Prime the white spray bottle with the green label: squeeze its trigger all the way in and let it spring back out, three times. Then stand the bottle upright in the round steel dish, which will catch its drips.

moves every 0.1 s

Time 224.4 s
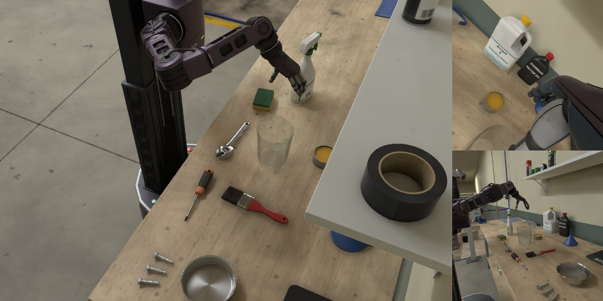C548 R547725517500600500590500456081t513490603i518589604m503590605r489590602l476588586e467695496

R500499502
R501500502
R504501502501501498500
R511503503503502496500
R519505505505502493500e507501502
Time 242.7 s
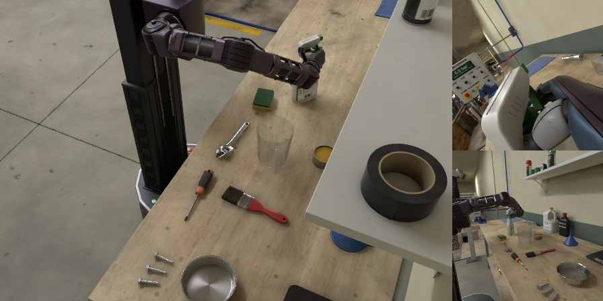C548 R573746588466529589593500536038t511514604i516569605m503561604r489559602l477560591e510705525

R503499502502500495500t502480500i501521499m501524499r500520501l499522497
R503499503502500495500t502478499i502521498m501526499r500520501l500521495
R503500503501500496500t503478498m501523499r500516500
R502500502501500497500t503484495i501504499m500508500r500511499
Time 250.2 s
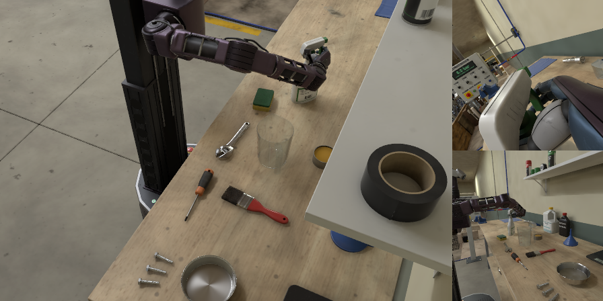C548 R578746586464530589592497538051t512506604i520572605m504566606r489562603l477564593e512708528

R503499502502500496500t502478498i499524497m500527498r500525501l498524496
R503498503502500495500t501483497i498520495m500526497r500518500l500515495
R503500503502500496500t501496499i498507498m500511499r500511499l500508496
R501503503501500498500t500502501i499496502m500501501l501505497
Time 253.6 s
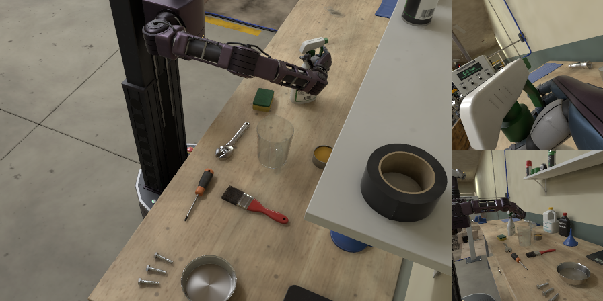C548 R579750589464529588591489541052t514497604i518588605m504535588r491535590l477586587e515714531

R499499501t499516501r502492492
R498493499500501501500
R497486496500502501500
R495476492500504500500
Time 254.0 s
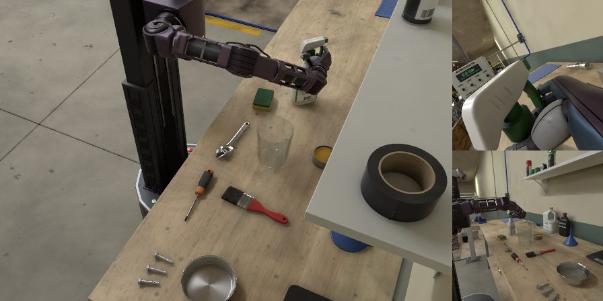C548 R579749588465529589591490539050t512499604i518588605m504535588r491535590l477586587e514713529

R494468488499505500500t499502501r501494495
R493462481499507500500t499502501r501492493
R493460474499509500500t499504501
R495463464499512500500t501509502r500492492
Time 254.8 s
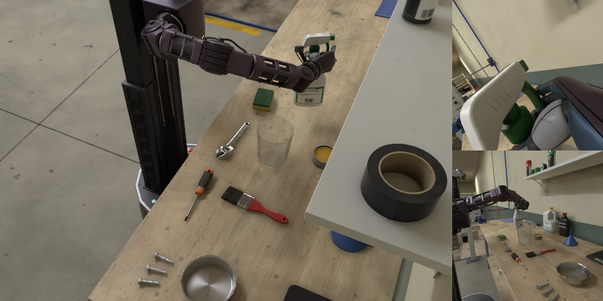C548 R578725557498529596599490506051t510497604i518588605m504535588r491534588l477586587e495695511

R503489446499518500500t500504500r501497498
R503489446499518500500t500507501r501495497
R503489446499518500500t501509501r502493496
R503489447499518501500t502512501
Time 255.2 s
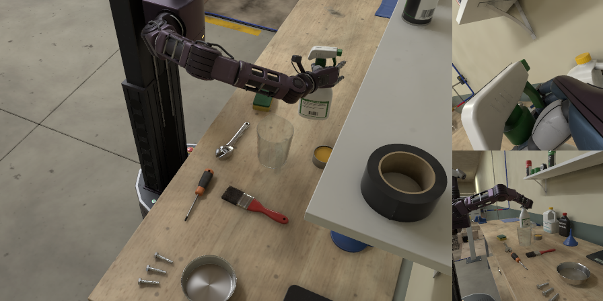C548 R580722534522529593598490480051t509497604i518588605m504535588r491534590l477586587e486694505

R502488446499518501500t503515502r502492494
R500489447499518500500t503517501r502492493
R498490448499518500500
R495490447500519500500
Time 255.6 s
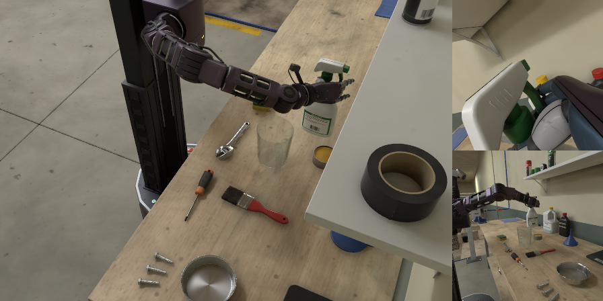C548 R582719511545529585589489456050t510499604i518588605m504535588r491534590l477586587e479693502

R491489448500520501500
R487490449500520501500
R483490450499520501500
R479491452499520500500
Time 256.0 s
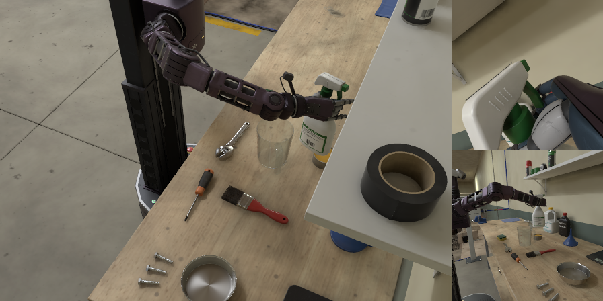C548 R577715489566529569574490433049t511500604i518588605m504535588r491534590l477586587e471693498

R475490453499520500500
R471492455500520501500
R468492457500519501500
R464492459500519501500
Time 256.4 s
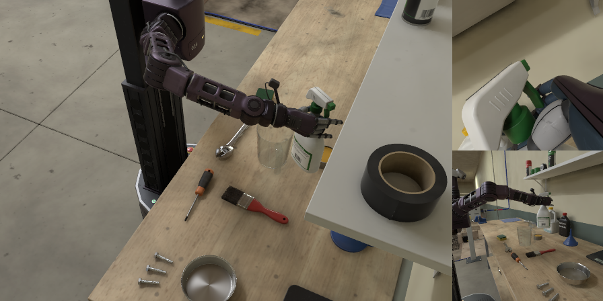C548 R566713469583529548553489416049t511500604i518588605m504535588r491534590l477586587e459693495

R462493462500519501500
R461494463500519500500
R460494464500518500500
R460493464500518501500
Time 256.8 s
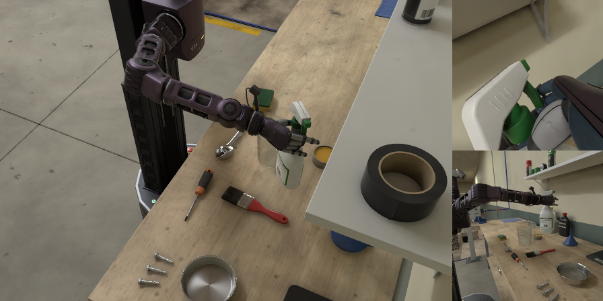C548 R550711452593529525529489405049t511500604i518588605m504535588r491534590l477586587e445696493

R460493464500518501500e474514498
R461494465500518501500
R462496465500518501500
R461494464500519500500e483520499
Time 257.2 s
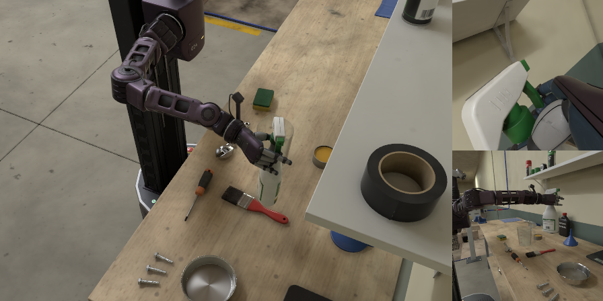C548 R535710435596529500504489401049t511500604i518588605m504535588r491534590l477586587e435702492

R461494465500519500500e488521498
R460493464500519500500e490513500
R461493464500518500500
R462493465500518500500
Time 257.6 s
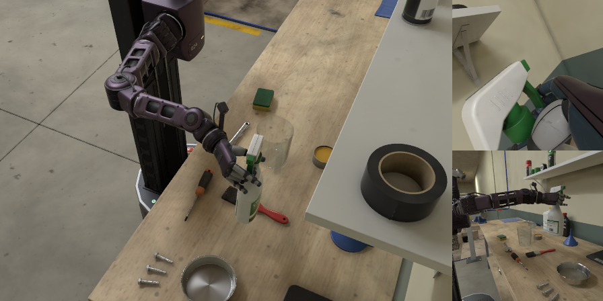C548 R519708418593529476478489403049t511500604i518588605m504535588r491534590l477586587e430708492

R462493464500519501500
R463493465500518500500
R465493466500518500500
R468494469500516500500
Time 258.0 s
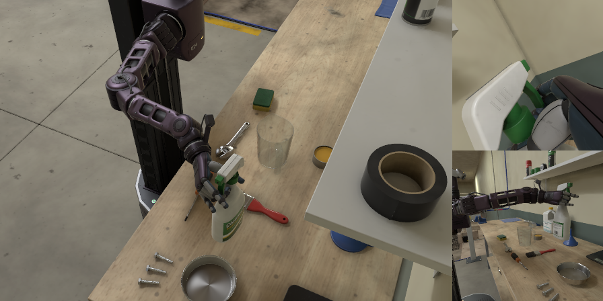C548 R504707402584529453454489412049t511500604i518588605m504535588r491534590l477586587e431708492

R471494472501515500500
R475495476501513500500
R479496479500512500500
R483497482500510500500
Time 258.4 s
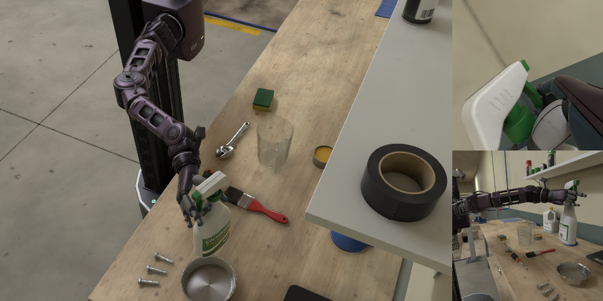C548 R493706390574529439439489421049t511500604i518588605m504535588r491534590l477586587e437707491

R487498486500509500500
R491499490500507500500
R494499493500505500500
R497499498
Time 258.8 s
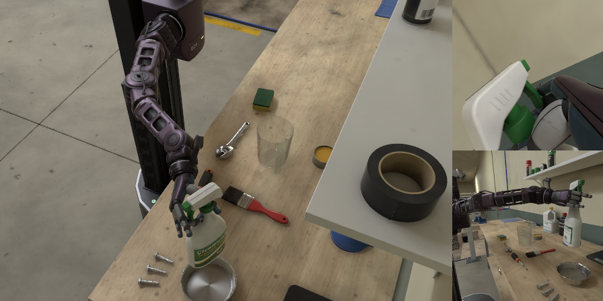C548 R490707384569529433433489427049t511500604i518588605m504535588r491534590l477586587e443706491

hold
hold
hold
R499497504502500500500
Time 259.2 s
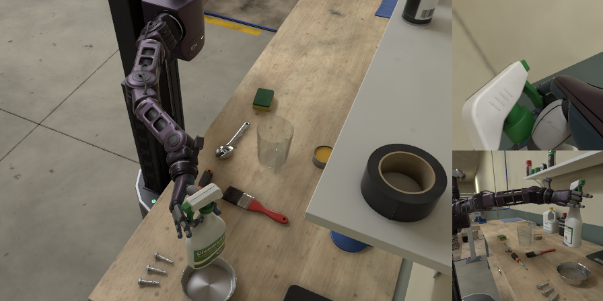C548 R490707384568529433433489427049t511500604i518588605m504535588r491534590l477586587e444706491

hold
R499501505e501501500
R499508505e500508501
R499516504e501517501
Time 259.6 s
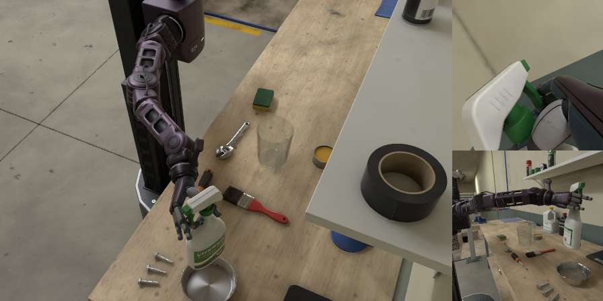C548 R489710384569529433433490427049t511500604i518588605m504535588r491534590l477586587e445707491

R499522504e500521500
R499523504e499522500
R499518505e500520500
R499517505e501520500
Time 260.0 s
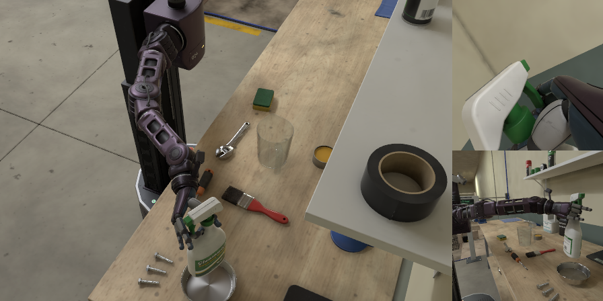C548 R490719384568529433433490427049t511500604i518588605m504535588r491534590l477586587e444716491

R499517505e501521500
R499520504e501522500
R498518504e501520500
R499518504e501521500
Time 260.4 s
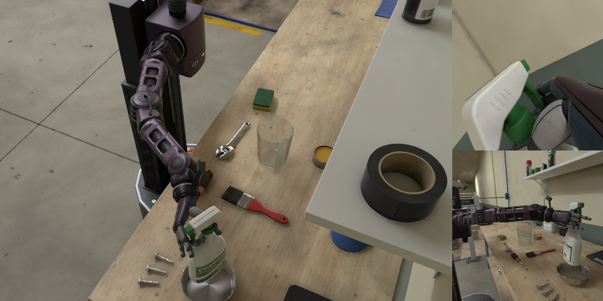C548 R490728384568529433433490427049t511500604i518588605m504535588r491534590l477586587e444724491

R499518505e501521500
R499516504e502521500
R499508504e502515500
Re502506500
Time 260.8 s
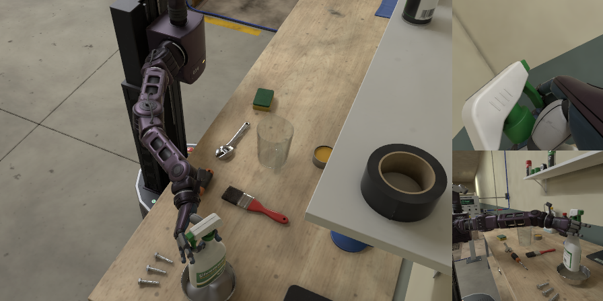C548 R490735384568529433433490427049t511500604i518588605m504535588r491534590l477586587e445732491

hold
hold
hold
hold
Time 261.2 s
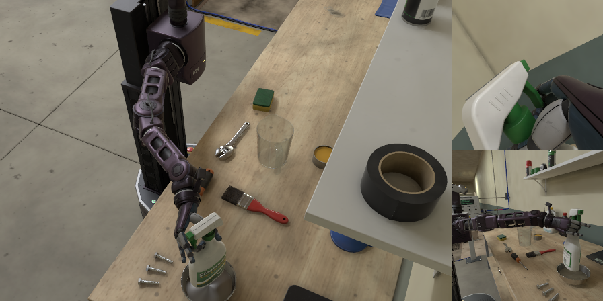C548 R490734384568529433433490427049t511500604i518588605m504535588r491534590l477586587e445732491

R499501501499500499500
R498506499498500497500
R498511499497500497500
R498514500498500498500
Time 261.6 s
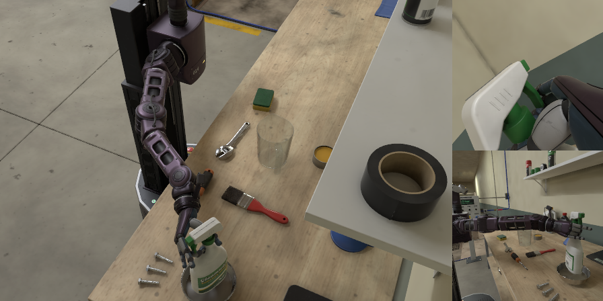C548 R490738383569525432433489427049t511500604i518588605m504535588r491534590l477586587e446734491

R498514502
R498513504
R499510505
R499508504
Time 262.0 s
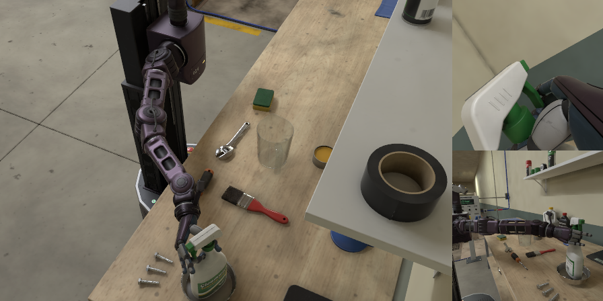C548 R489744382569524432433489427049t511500604i518588605m504535588r491534590l477586587e446737490

R499506504
R499504504
R499502504
hold
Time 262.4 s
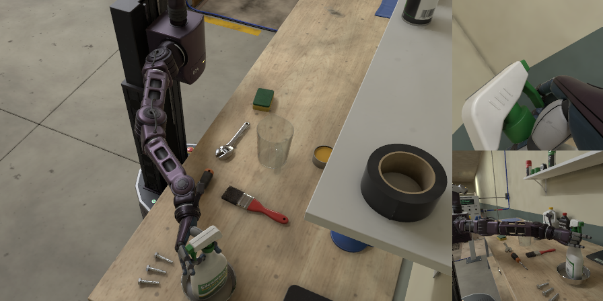C548 R489746383570524432433489427049t511500604i518588605m504535588r491534590l477586587e446738490

Rt499501501
hold
Rr501495496
R501502503t500504501m500499499r500498498
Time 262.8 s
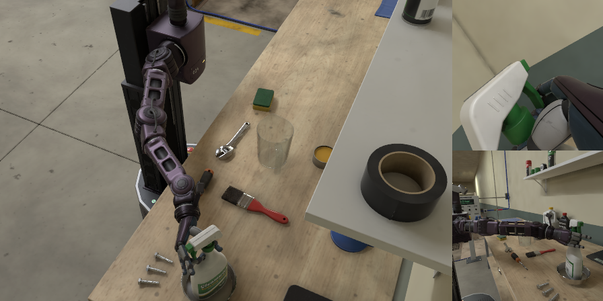C548 R489746383570524432433490427054t510494604i518588605m504534588r491533589l477586587e446739490

R502504504500499502500t501504500m500501500r500501500l500501500
R502505505501499503500t500502500i500502499m500503501r500502501l500502499
R502505505502499503500t499499500m500504501r499503501
R503504504502499502500t500493499m499519509r498517506
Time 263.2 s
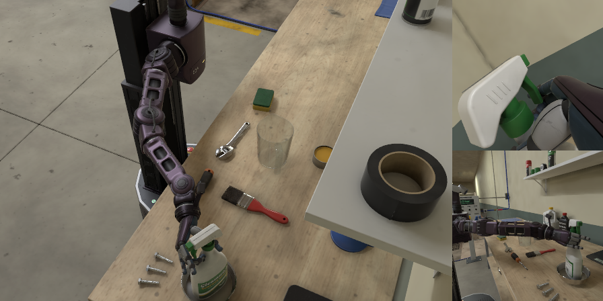C548 R490748384570528434434489426055t511495604i518587605m504538589r490539592l476588586e444739490

R502502503501499502500t501491499m498540516r497538510
R502500503500499501500t501495499i500503499m499540515r498553507
R501499503t501500500m499531507r499532505
Rt501503501i500503499m500516501r501514500l500499501
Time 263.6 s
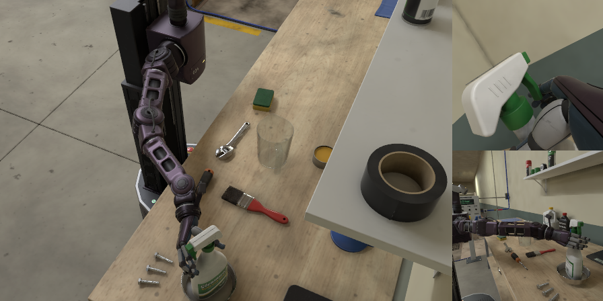C548 R490748384570529435435488425081t512488603i518589604m503579605r488586602l476588586e444738490

Rm500508500r502502500l500499501
Rm500505500
Rr501503500
hold
Ri501499500
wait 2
R500499502
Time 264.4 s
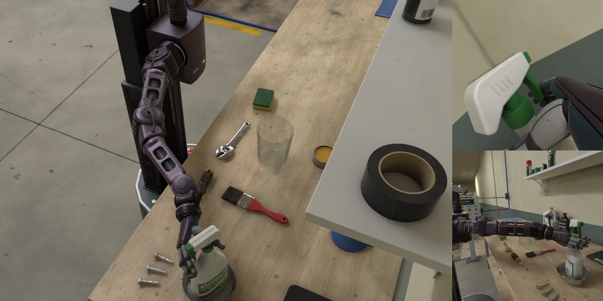C548 R490748384570529435435488425081t513491604i518589604m503588605r490589602l476586587e444738490

R500499502i499500500
hold
Ri499498501
Ri500498501
R499499503
R495499508
R489499514
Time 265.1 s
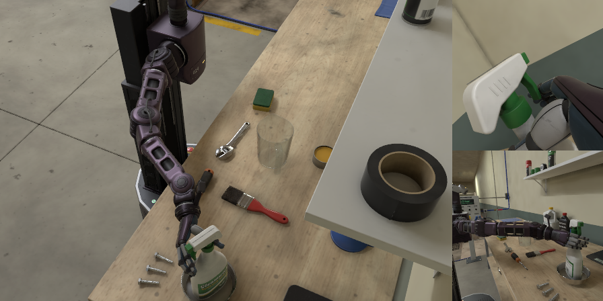C548 R489748386570529435435488425081t513491604i518588605m503588605r490589602l476586587e442738490

R480499521
R474499526
R470499531
R469499533
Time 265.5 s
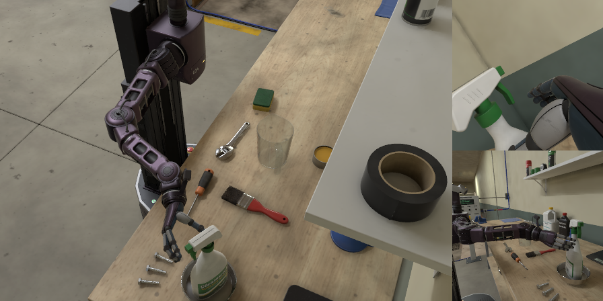C548 R478748396570529434434488425081t513491604i518588605m503588605r490589602l476586587e423743493

R472499531
R475499527e468522516
R480500522
R485501517
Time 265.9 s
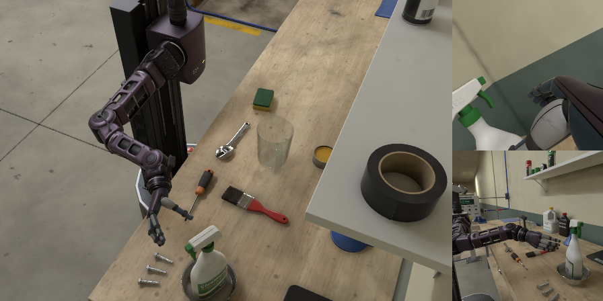C548 R469748406570528434435488425081t513491604i518588605m503588605r490589602l476586587e409751500

R492500510
hold
hold
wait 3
R501500500
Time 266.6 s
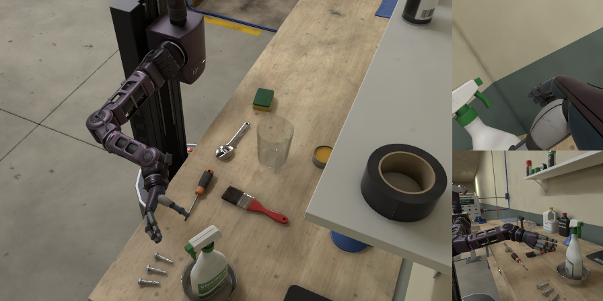C548 R467748408570529435435488425081t513491604i518588605m503588605r490589602l476586587e406753501

hold
hold
hold
hold
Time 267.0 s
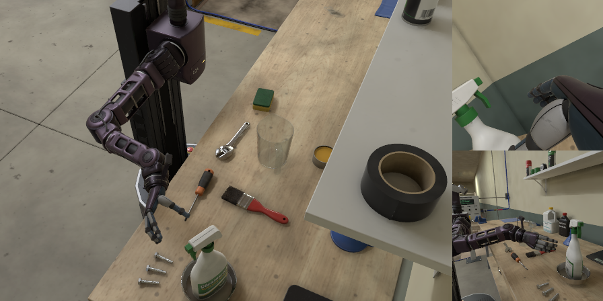C548 R467748407570529435435488425081t513491604i518588605m503588605r490589602l476586587e406753501

hold
hold
hold
hold
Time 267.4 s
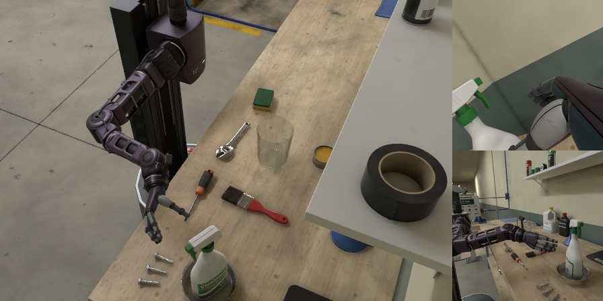C548 R467748408570529435435488425081t513491604i518588605m503588605r490589602l476586587e406753501

done
